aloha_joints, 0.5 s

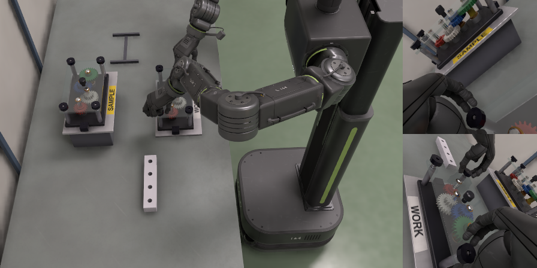R joints 107 47 -119 129 56 -44 58, 443 -84 95, 0 0 -100, 77 63 0, 33, tips 13 17 104, 20 62 105, 5 62 105, -8 34 55, -18 33 49. L joints 105 34 -117 112 55 -66 95, 537 103 95, 0 0 -100, -100 -8 0, 32, tips 12 -17 105, 20 -61 106, 5 -62 105, -8 -34 55, -18 -33 50. Torso joints 711. Base. Camera 457 1000 1173, -3 -60 -80, -100 5 0
[1.839, 0.593, -2.050, 1.953, 0.960, -1.148, 1.660, 0.40, 0.012, -0.017, 0.105, 0.020, -0.061, 0.106, 0.005, -0.062, 0.105, -0.008, -0.034, 0.055, -0.018, -0.033, 0.050, 1.867, 0.822, -2.081, 2.244, 0.974, -0.776, 1.013, 0.40, 0.013, 0.017, 0.104, 0.020, 0.062, 0.105, 0.005, 0.062, 0.105, -0.008, 0.034, 0.055, -0.018, 0.033, 0.049, 0.711, 0.000, 0.000, 0.000]

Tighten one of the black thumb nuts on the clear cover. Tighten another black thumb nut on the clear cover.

[1.839, 0.589, -2.050, 1.956, 0.960, -1.155, 1.665, 0.24, 0.013, -0.024, 0.105, 0.020, -0.053, 0.106, 0.005, -0.055, 0.105, -0.008, -0.034, 0.054, -0.018, -0.033, 0.050, 1.869, 0.829, -2.087, 2.240, 0.985, -0.764, 0.990, 0.29, 0.013, 0.022, 0.104, 0.020, 0.056, 0.105, 0.005, 0.057, 0.105, -0.008, 0.034, 0.054, -0.017, 0.033, 0.050, 0.711, 0.000, 0.000, 0.000]
